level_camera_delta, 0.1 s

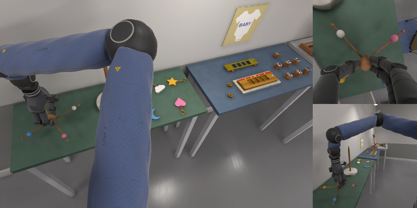R -442 765 466, -1 100 0, -1 0 -100, 23, tips 0 -24 176, 15 21 177, -15 23 178. Base. Camera 862, 5 80 59, 100 -6 0

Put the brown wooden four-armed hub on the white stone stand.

R500480500500500500485t500507498i500496498m500493498 B500500500
